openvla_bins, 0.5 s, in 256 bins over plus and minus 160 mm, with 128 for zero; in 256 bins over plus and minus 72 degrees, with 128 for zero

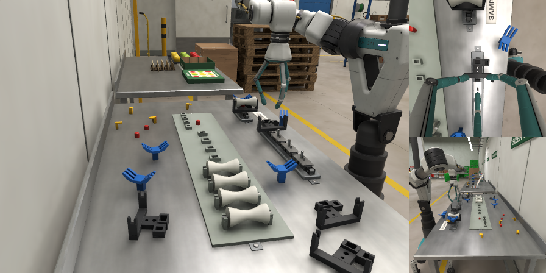R 239 -116 1141, -2 93 37, 94 14 -31, 49, tips 0 -31 199, 27 16 199, -27 15 199. Base. Camera 438, 2 -93 -37

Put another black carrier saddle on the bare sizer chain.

128 128 128 128 128 128 73 128 127 128 128 128 128 128 128 128 128 129 128
